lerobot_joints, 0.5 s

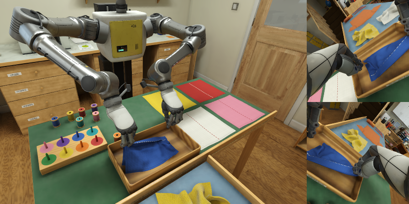R joints 90 66 -105 84 -100 35 -137, 720 -302 874, 0 0 -100, 100 8 0, 0, tips 18 44 134, 25 50 134, 8 53 135, -11 51 131. L joints 90 20 -93 86 52 -69 96, 716 -105 872, 0 0 -100, -100 1 0, 0, tips 18 -49 133, 26 -58 137, 6 -49 133, -11 -55 131. Torso joints 650. Base. Camera 1156 -494 1360, -69 47 -55, 55 84 4
{"right_j1.pos": 90.4, "right_j2.pos": 66.4, "right_j3.pos": -105.0, "right_j4.pos": 84.0, "right_j5.pos": -99.7, "right_j6.pos": 34.7, "right_j7.pos": -136.9, "right_grip.pos": 0, "right_thumb_x.pos": 17.5, "right_thumb_y.pos": 44.4, "right_thumb_z.pos": 134.3, "right_index_x.pos": 25.1, "right_index_y.pos": 50.0, "right_index_z.pos": 134.4, "right_middle_x.pos": 8.1, "right_middle_y.pos": 53.5, "right_middle_z.pos": 135.2, "right_ring_x.pos": -11.2, "right_ring_y.pos": 51.1, "right_ring_z.pos": 131.4, "left_j1.pos": 89.8, "left_j2.pos": 20.4, "left_j3.pos": -93.3, "left_j4.pos": 85.7, "left_j5.pos": 52.1, "left_j6.pos": -69.0, "left_j7.pos": 96.4, "left_grip.pos": 0, "left_thumb_x.pos": 18.4, "left_thumb_y.pos": -49.2, "left_thumb_z.pos": 132.7, "left_index_x.pos": 26.4, "left_index_y.pos": -57.6, "left_index_z.pos": 136.7, "left_middle_x.pos": 5.6, "left_middle_y.pos": -49.0, "left_middle_z.pos": 132.6, "left_ring_x.pos": -11.2, "left_ring_y.pos": -55.4, "left_ring_z.pos": 131.5, "t1.pos": 650.2, "forward.pos": 0.0, "left.pos": 0.0, "turn_left.pos": 0.0}

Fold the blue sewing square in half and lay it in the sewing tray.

{"right_j1.pos": 93.6, "right_j2.pos": 68.6, "right_j3.pos": -104.1, "right_j4.pos": 86.1, "right_j5.pos": -97.8, "right_j6.pos": 38.7, "right_j7.pos": -137.6, "right_grip.pos": 0, "right_thumb_x.pos": 23.1, "right_thumb_y.pos": 85.1, "right_thumb_z.pos": 110.8, "right_index_x.pos": 17.8, "right_index_y.pos": 29.0, "right_index_z.pos": 122.6, "right_middle_x.pos": 5.0, "right_middle_y.pos": 40.3, "right_middle_z.pos": 127.9, "right_ring_x.pos": -11.2, "right_ring_y.pos": 51.8, "right_ring_z.pos": 131.4, "left_j1.pos": 92.5, "left_j2.pos": 22.2, "left_j3.pos": -91.1, "left_j4.pos": 87.8, "left_j5.pos": 55.2, "left_j6.pos": -71.2, "left_j7.pos": 95.0, "left_grip.pos": 0, "left_thumb_x.pos": 18.4, "left_thumb_y.pos": -48.1, "left_thumb_z.pos": 133.1, "left_index_x.pos": 25.3, "left_index_y.pos": -53.8, "left_index_z.pos": 135.2, "left_middle_x.pos": 6.0, "left_middle_y.pos": -53.8, "left_middle_z.pos": 134.9, "left_ring_x.pos": -11.2, "left_ring_y.pos": -55.5, "left_ring_z.pos": 131.4, "t1.pos": 647.4, "forward.pos": 0.1, "left.pos": 0.1, "turn_left.pos": 0.0}
